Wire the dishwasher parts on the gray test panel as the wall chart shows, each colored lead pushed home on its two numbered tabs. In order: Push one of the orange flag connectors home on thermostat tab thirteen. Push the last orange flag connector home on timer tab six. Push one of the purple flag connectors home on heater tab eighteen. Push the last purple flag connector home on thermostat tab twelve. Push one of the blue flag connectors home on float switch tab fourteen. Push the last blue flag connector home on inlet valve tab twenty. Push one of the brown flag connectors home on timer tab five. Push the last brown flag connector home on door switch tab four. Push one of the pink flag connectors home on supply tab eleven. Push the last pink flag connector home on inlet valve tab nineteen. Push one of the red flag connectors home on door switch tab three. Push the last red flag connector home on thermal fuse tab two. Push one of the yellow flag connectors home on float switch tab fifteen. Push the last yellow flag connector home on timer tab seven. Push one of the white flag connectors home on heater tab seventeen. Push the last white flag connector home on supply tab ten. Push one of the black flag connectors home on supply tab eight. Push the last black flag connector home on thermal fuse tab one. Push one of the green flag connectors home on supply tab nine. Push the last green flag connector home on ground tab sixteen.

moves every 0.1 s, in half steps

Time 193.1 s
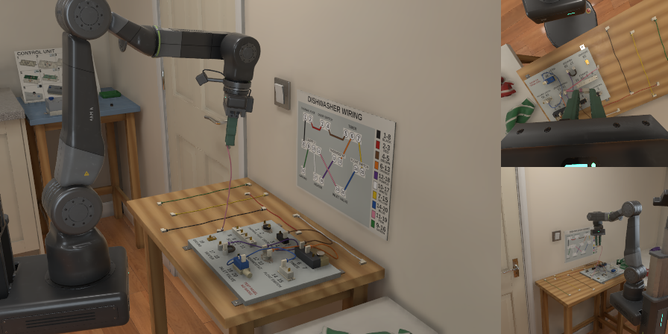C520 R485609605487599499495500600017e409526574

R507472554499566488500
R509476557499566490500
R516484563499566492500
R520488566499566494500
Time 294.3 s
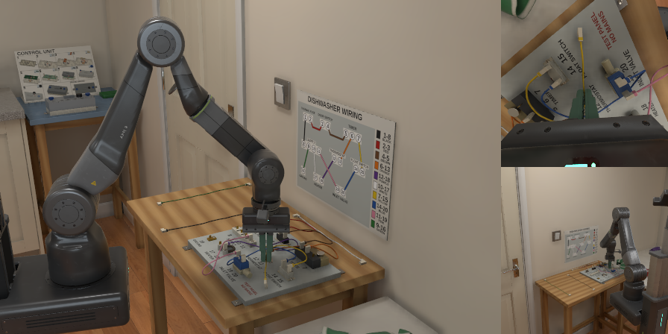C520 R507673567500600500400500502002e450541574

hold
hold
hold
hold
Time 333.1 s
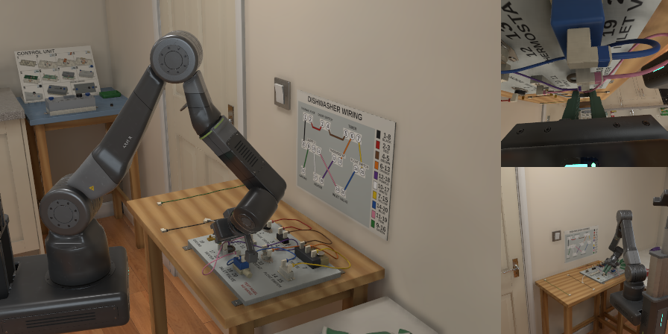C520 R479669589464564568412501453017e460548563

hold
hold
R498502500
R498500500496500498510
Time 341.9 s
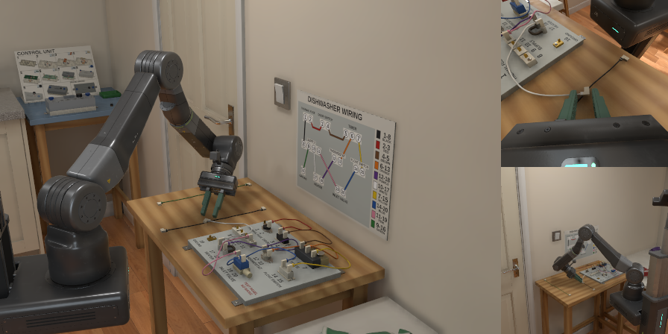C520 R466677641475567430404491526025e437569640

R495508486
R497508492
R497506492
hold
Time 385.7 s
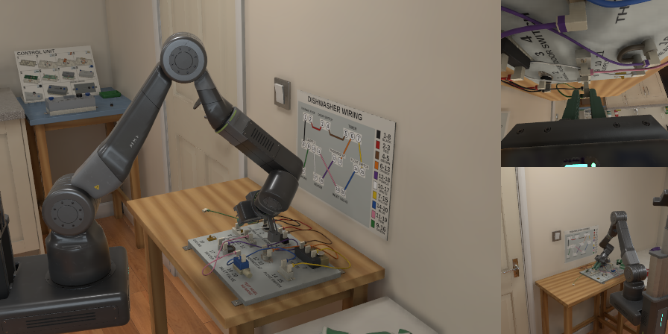C520 R493666607464564568412500453017e462550573

hold
hold
hold
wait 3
R498498502
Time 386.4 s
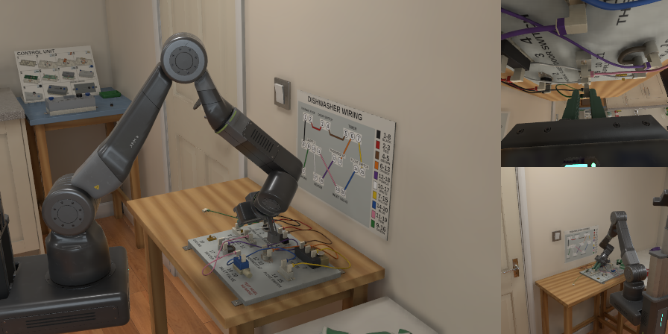C520 R493667608464564568412501453017e462550573

hold
hold
hold
R498504500
R496510500
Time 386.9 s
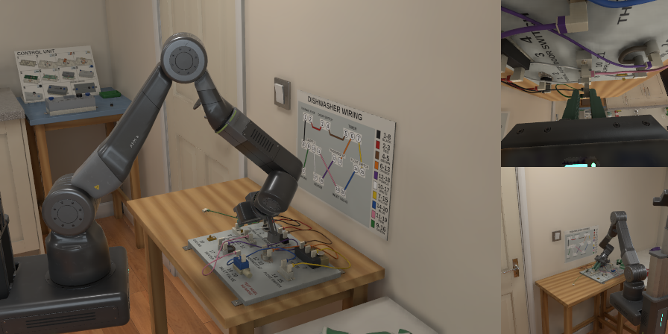C520 R493667608464564568412501453017e462550573

R498514500
R498514498
R498512498
R498510500
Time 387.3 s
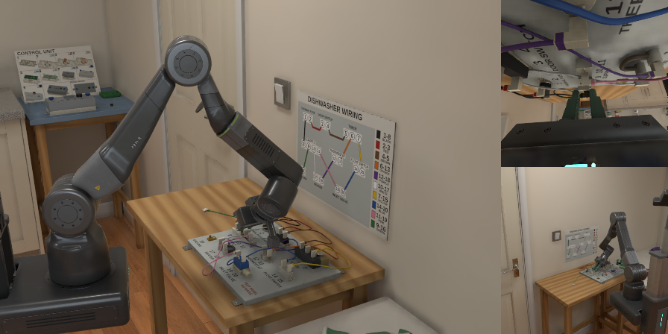C520 R493670608464564568412501453017e464552573

R498508500
hold
hold
R498502500
R498500500498500500510
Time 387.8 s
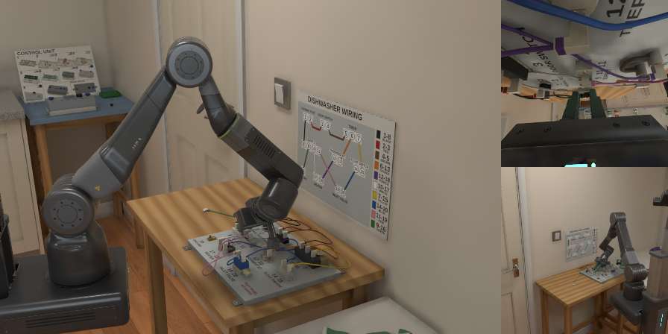C520 R493670608464563568412501453017e465552573

R498498500498500500509
hold
R498498500500500498500
R498498500498500496500
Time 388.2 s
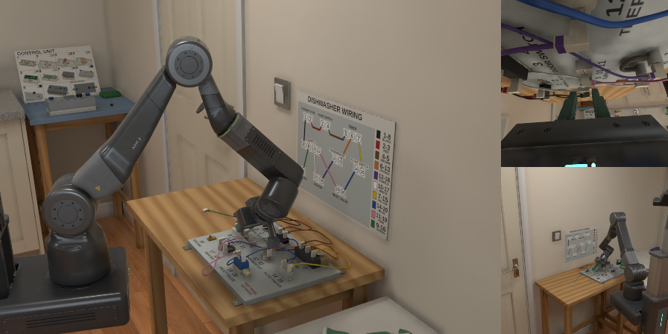C520 R493670608464564568412500453026e465552573

R498494500481500490500
R496488502462500481500
R494486503450500474500
R498486502443500471500
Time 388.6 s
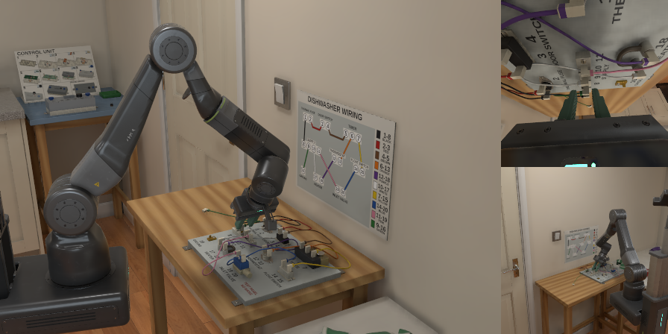C520 R492668608473582550412500453026e453544579

R505492506439500467500
R511498509437500465500
R513500511445500471500
R511502509460500477500
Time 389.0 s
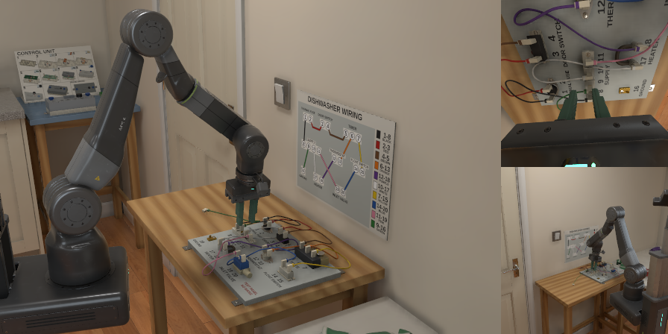C520 R494667610494599510412500453026e439538590

R504506504479500488500
R500510500
R500512498498500498500
R498514498
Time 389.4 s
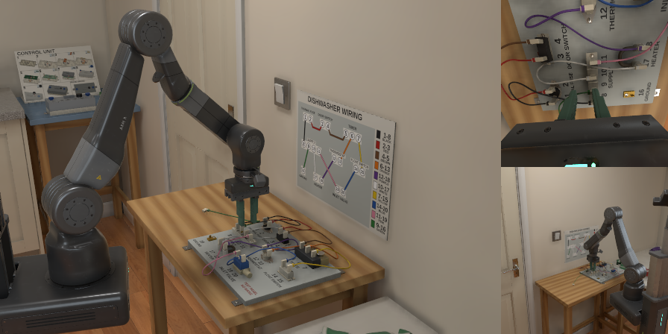C520 R495669610500600500412500453026e438539594

R498518498
R498520498
hold
hold
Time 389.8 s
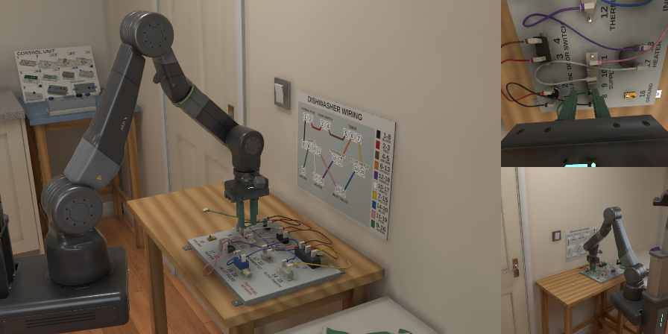C520 R495670610500600500412500453026e439540594

R498492500
R496472502500504500500
R489464517494510497500
R481472532487516493500
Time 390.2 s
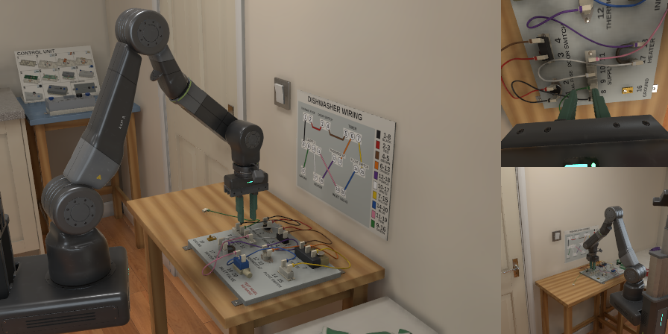C520 R494666612501600498410500456026e435538594

R474486546483524491500
R471494553479528492500
R465498561475532492500
R462500570471536493500
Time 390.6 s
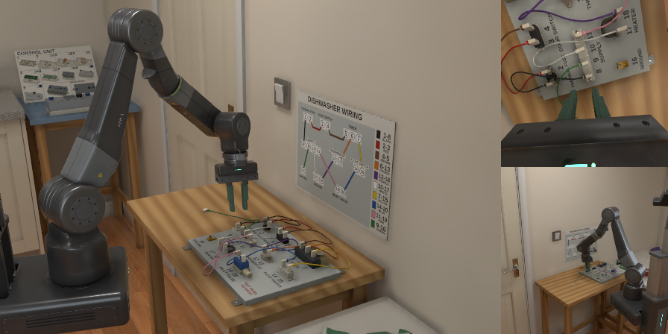C520 R489664622504599484404500472026e431539603

R459498580465542495500
R454500588462548497500
R450504593460550502500
R448510593460550506500
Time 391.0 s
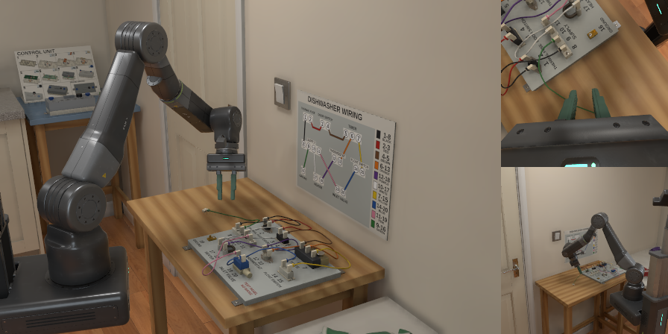C520 R480664640498591458400500504026e431550623

R450516593461550510500
R451524587463548513500
R458534568471540513500
R466538545479530510500
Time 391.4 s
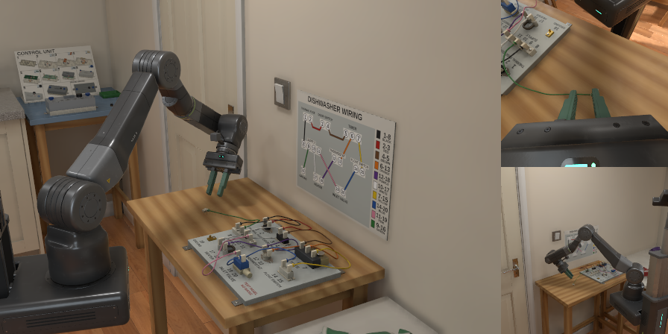C520 R468669662472573437409501542026e436571643

R475536516489518507500
R488530495
R495516490502502502500
R497506494
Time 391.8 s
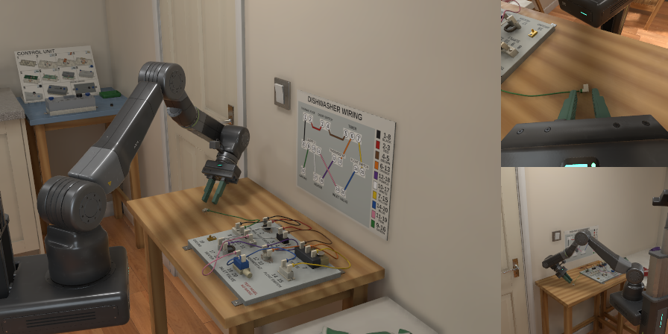C520 R465675663464568436413500549026e438577646

hold
hold
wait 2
R500498496
hold
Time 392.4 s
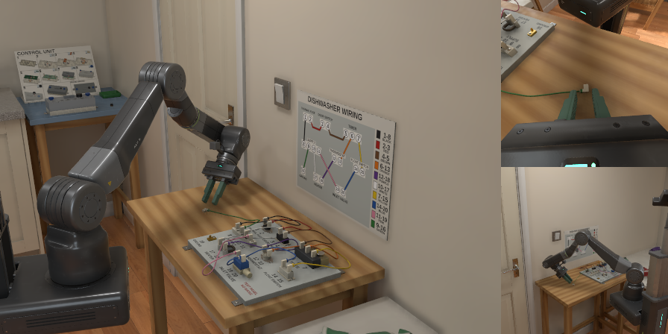C520 R465676663464568436413500549026e438577646

hold
hold
R495504490
R492510483
R492512483
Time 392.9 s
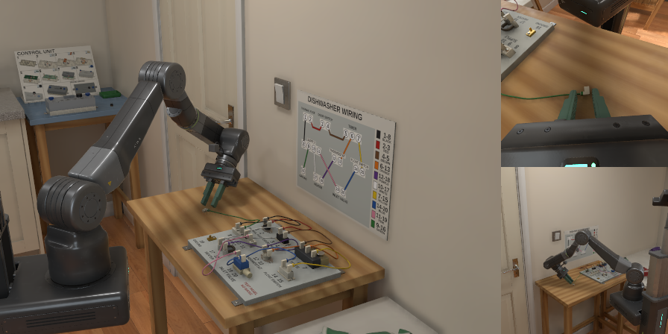C520 R464677661464568436413500549026e438577646

R493510487
R493506493
R495504494
hold
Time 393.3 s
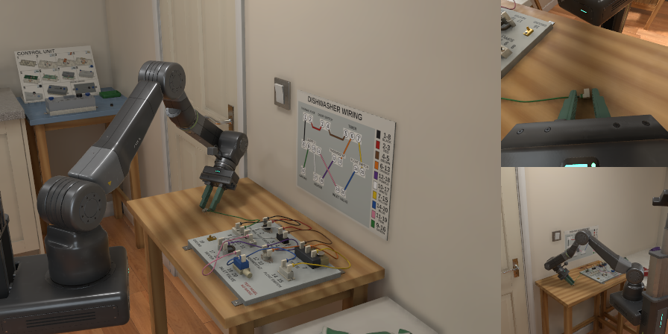C520 R463679659464568436413500549026e438577646

hold
R498498498500500500474
hold
hold
hold
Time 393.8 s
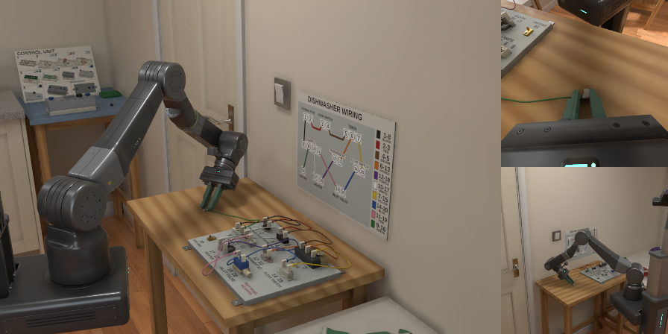C520 R463679659464568436413500549017e438577646

hold
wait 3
R504474496
R509448491504498498500
R525426486515494491500
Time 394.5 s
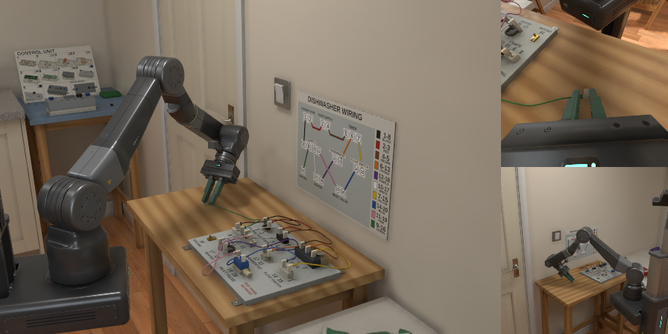C520 R465672659466570438412500548017e437573644

R538414481527488486500
R554400473540484480500
R563394466550480477500
R567390464552478477500
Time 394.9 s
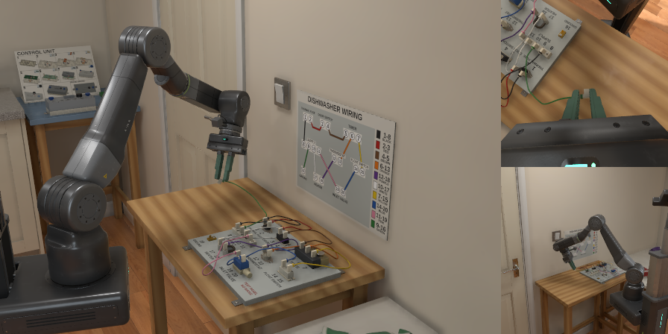C520 R476653654481588457407499538017e432551624

R565390462549476482500
R561388460541476486500
R556388455533476491500
R552392447528472494500
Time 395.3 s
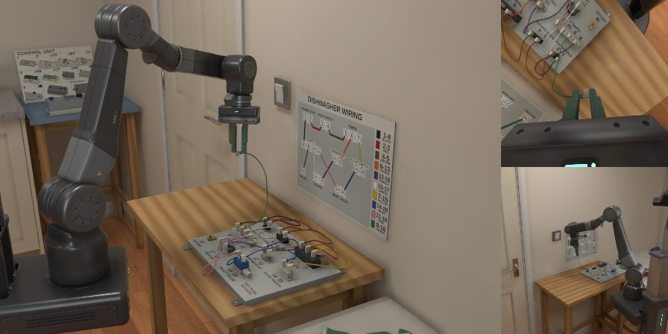C520 R491626644497599488402500518017e424536601

R545404440526468496500
R518456434530462497500
R492516432536458499500
R468566439536462501500
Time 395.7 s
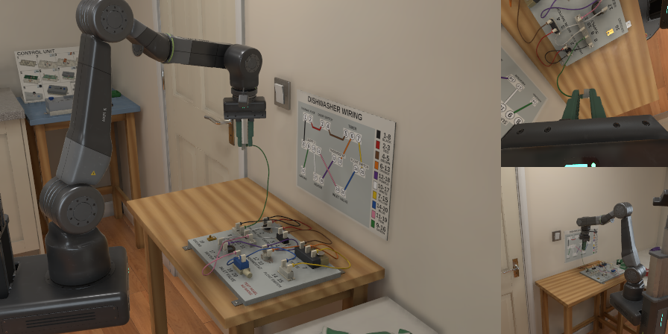C520 R493622630499599512401500489017e418530585

R453596448534468503500
R450604452533472507500
R452598452531474509500
R454586452531478509500
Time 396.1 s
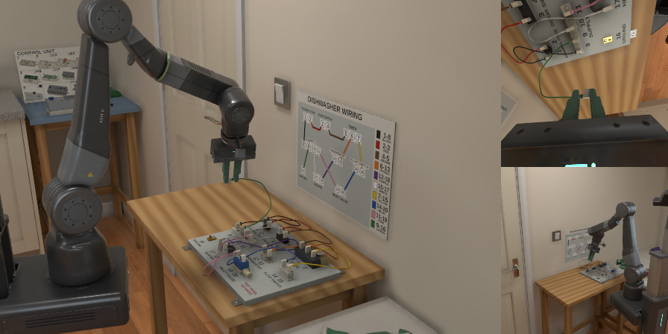C520 R484641621490594532404500471017e419529580

R455574450531480511500
R459564445533482513500
R461560443535482515500
R465560447531484513500
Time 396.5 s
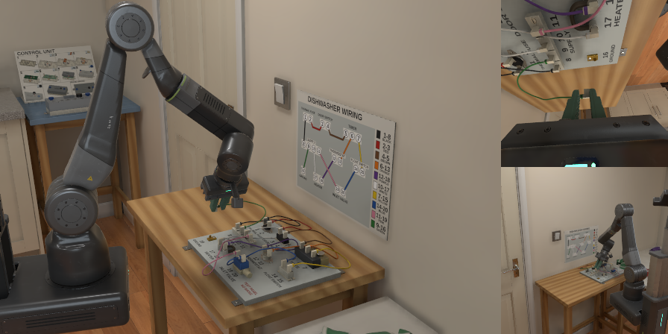C520 R474658608474580555410501457017e433533576

R472558458525488512500
R482552476513494507500
R493540491504498502500
R496522500500498500500
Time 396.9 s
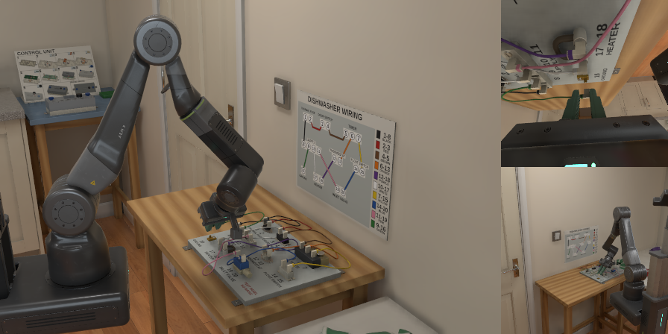C520 R471668603469573561411501454017e448540573

hold
hold
hold
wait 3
R498498502
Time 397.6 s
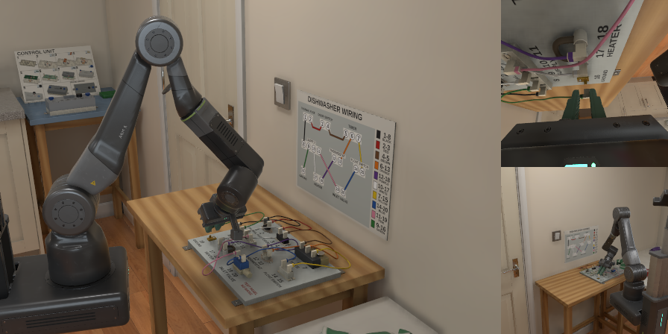C520 R471669604468573560412500453017e449541574

hold
hold
hold
R500506498
R500514500500500498500
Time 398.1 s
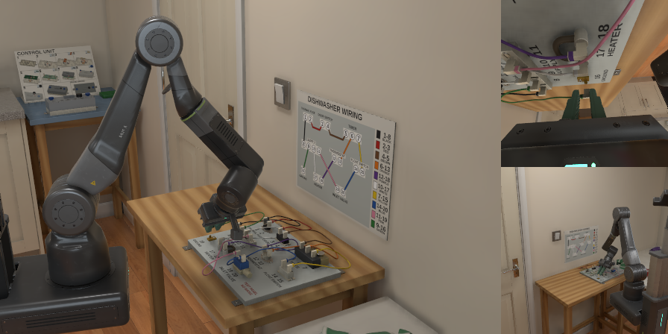C520 R471669604468573560412500453017e450541574

R500516500
R498512500
R498512498
R498512500
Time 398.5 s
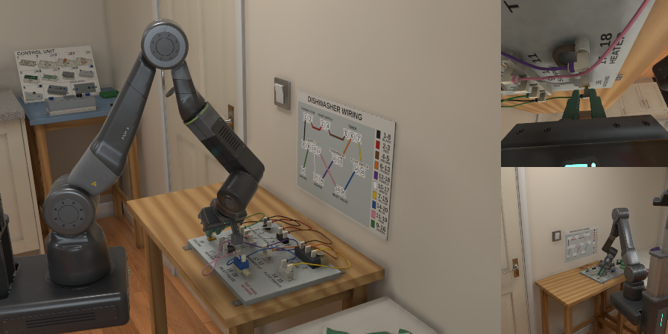C520 R471672604469573560412501453017e452543574

hold
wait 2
R498504500
R498502500498500498510
R498500500498500498509
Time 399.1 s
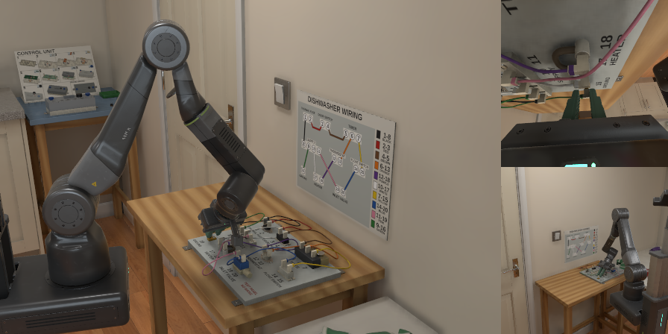C520 R471672604469573561412501453017e453543574

hold
hold
hold
hold
R498498500498500498500
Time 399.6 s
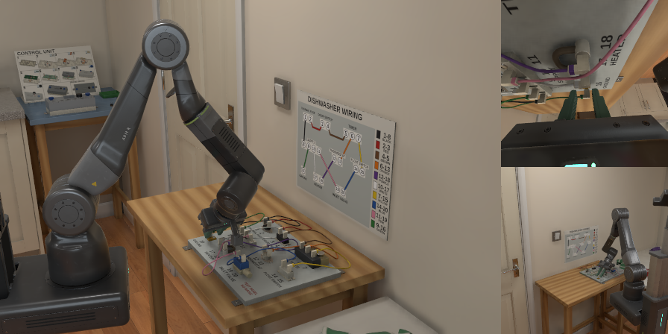C520 R472673604469574560412501453026e452543574

R498494500483500491500
R496490502469500485500
R494486503458500480500
R498486502452500476500
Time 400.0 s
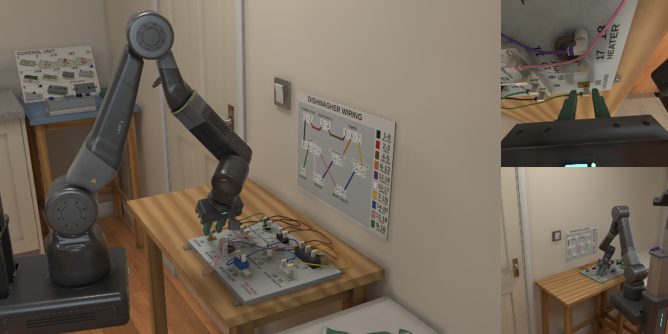C520 R471671604477587544412500453026e441537579

R505492506447500473500
R511500511447500473500
R513502511456500476500
R511502509466500481500
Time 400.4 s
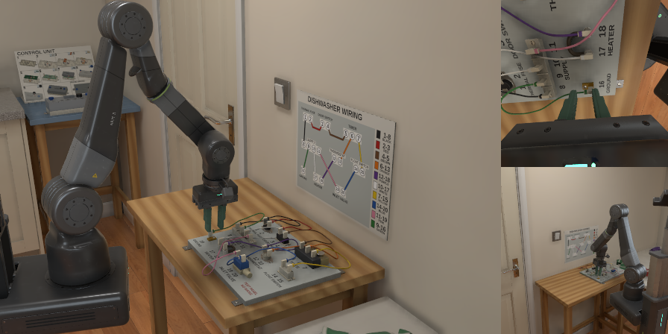C520 R473670606493599512412500453026e428533588

R504506504481502490500
R500510500
R500512498500500498500
R500514498
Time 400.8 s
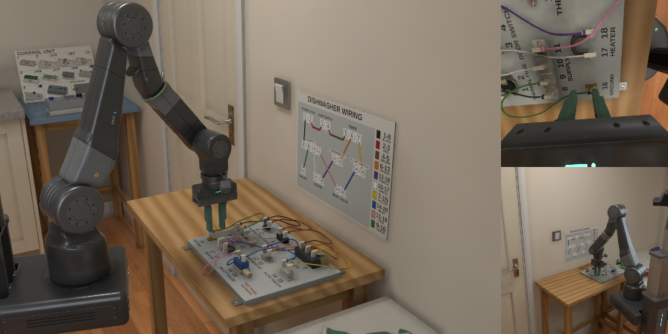C520 R474671607500600500412500453026e427534591

R500516498
R500518498500500500500
hold
hold
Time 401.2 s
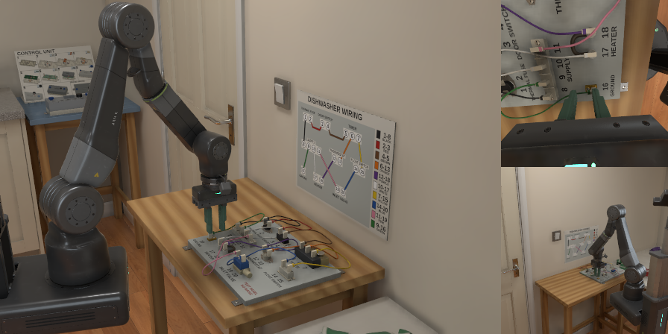C520 R474672607500600500412500453026e428534592

hold
R498490498
R496466502
R481438518
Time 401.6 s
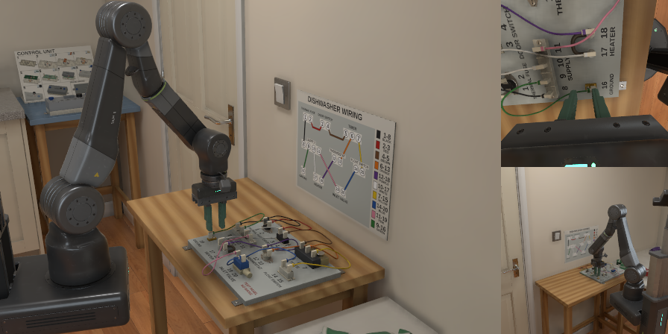C520 R474669607500600500412500453026e425533590

R463424537500500500540
R449414555500500500540
R439412564500500500540
R430418570500500500540
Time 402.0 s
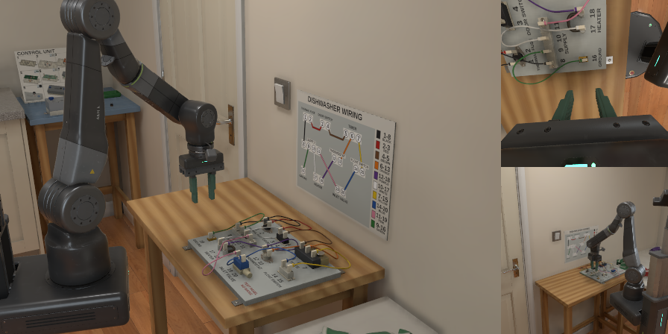C520 R464651618501600500412501453049e408527582

R427428579500500502521
R421446585
R416464592
R412482596
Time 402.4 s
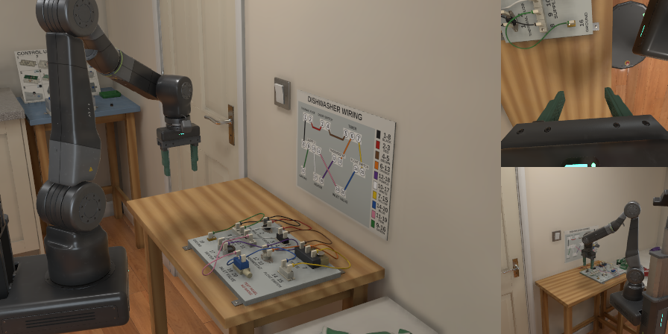C520 R447639636501600499412500453070e400526578

R412496596
R412500596502500502500
R414500592
R423500581
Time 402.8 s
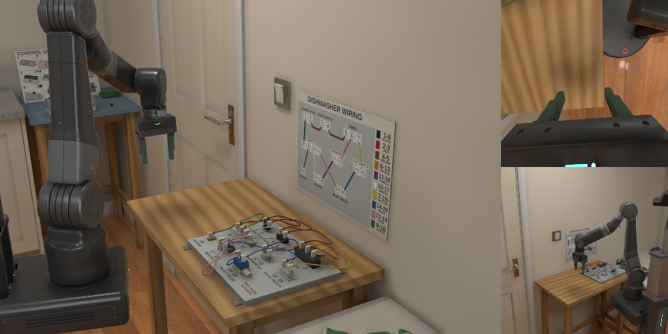C520 R430638654501600500412501453070e397527587

R436500570
R452502550
R469502533
R485500515
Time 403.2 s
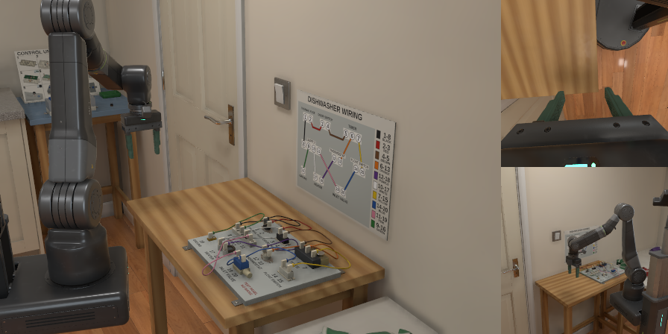C520 R417638669501600500412500453070e395529594

hold
hold
hold
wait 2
R502500498
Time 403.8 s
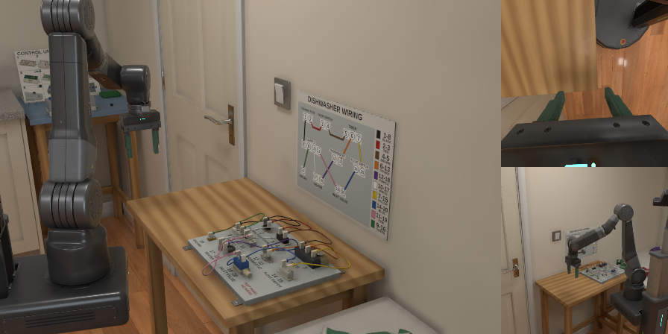C520 R416638669500600500412500453070e395529594

R504500496
hold
hold
hold
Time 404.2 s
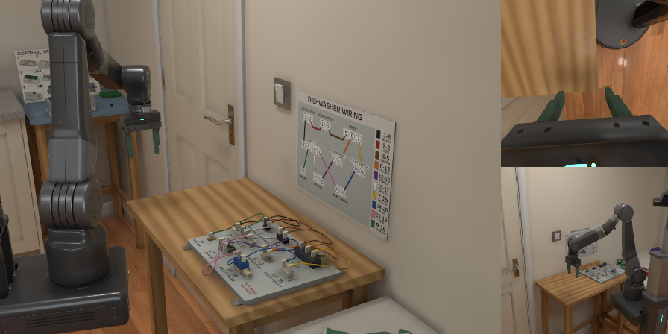C520 R416639669500600500412500453070e395529594

hold
hold
R500500498
hold
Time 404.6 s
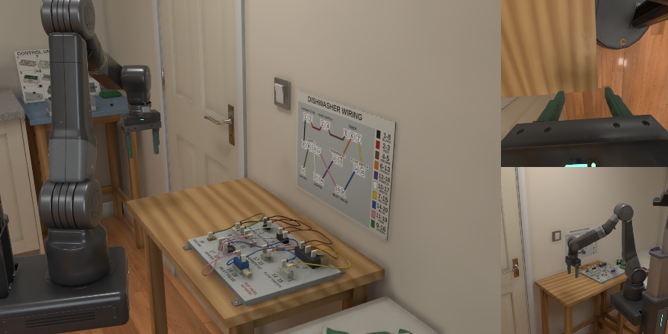C520 R416639669500600500412500453070e395529594

hold
hold
hold
hold
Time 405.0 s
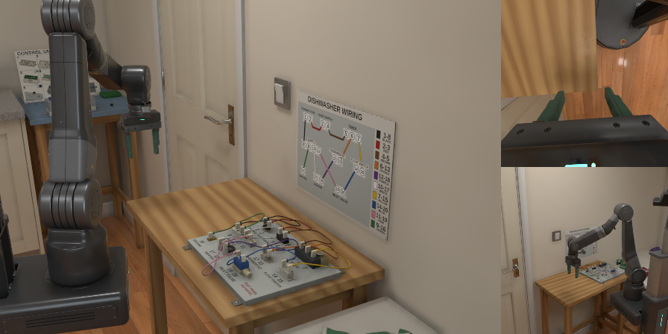C520 R416639669500600500412500453070e395529594

done
